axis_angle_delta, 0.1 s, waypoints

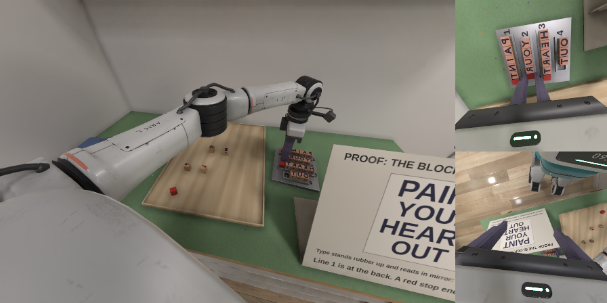R 343 -146 378, 0 0 -100, 0 100 0, 128. L 628 105 39, 1 0 -100, -96 -28 -1, 19. Base. Head 34 43. Camera 139 46 464, 61 41 -68, 56 -83 0

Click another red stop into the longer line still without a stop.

right position: 0.0 0.1 0.0
left position: -0.1 0.1 0.1; rotation: 0.04 1.00 -0.05 0.2; gripper: 3.1
base: 0.0 0.0 0.0
head: -0.2 0.0
